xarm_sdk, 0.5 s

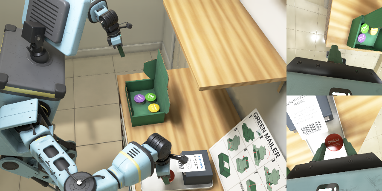R 539 -410 69, 20 -4 -98, -21 -98 0, 55. L 454 259 156, 26 -17 -95, -5 -99 16, 0. Base. Camera 325 -985 1188, 13 67 -73, 98 -18 1
right.set_servo_cartesian([539.1, -409.5, 68.6, 179.9, -11.8, -12.1])
right.set_gripper_position(429)
left.set_servo_cartesian([453.6, 258.8, 155.9, 170.2, -15.2, -0.1])
left.set_gripper_position(0)
base.move(0.0, 0.0, 0.0)

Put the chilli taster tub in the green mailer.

right.set_servo_cartesian([530.0, -336.5, 130.8, 180.0, -11.8, -9.7])
right.set_gripper_position(391)
left.set_servo_cartesian([453.1, 259.2, 155.5, 170.2, -15.2, -0.1])
base.move(-0.1, 0.0, 0.0)
